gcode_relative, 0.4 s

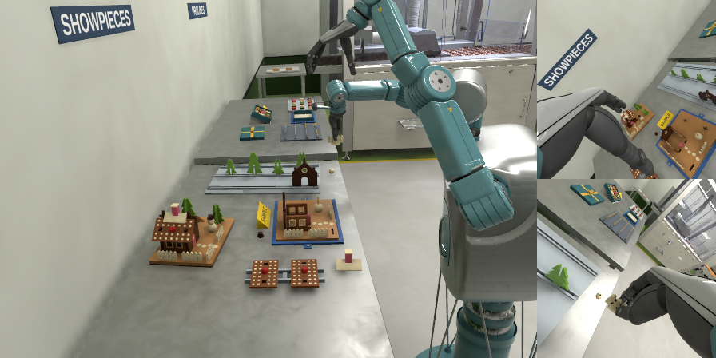R 561 -417 188, -4 7 -100, 11 -99 -7, 2, tips 15 39 124, 21 55 125, 4 56 125. L 496 10 524, 6 0 -100, -100 0 -6, 96, tips 15 12 123, 21 -106 124, 4 -106 125. Base. Camera 278 1209 711, 31 -87 -39, -95 -31 -6

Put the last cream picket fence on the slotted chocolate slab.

T1 G91 G1 X-10.0 Y75.5 Z-21.6 A3.1 B0.5 C15.8 S0.0
